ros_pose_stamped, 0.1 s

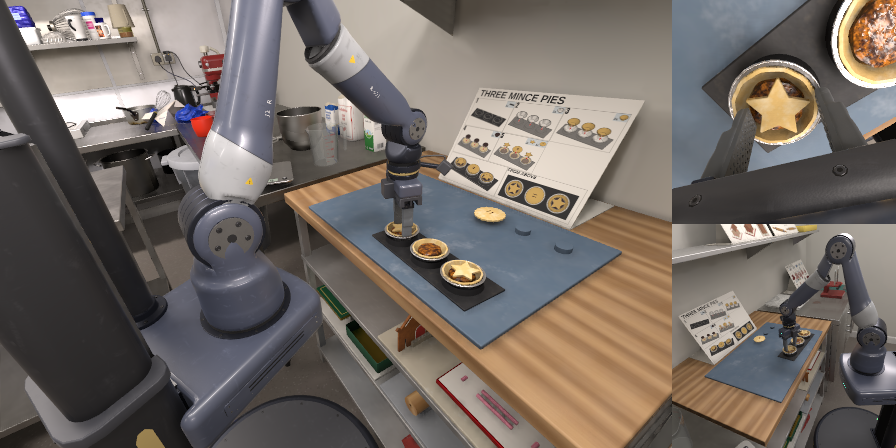R 411 -145 55, 0 0 -100, -74 -68 0, 53. Base. Camera -183 -424 437, 68 54 -49, 58 -81 -9
pose: {position: {x: 0.4108, y: -0.1448, z: 0.0549}, orientation: {x: -0.916, y: 0.402, z: 0.001, w: 0.001}}
gripper: {position: 0.0528}
base: {forward: 0.0000, left: 0.0000, turn_left: 0.000}

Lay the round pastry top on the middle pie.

pose: {position: {x: 0.4113, y: -0.1448, z: 0.0646}, orientation: {x: -0.915, y: 0.402, z: 0.001, w: 0.001}}
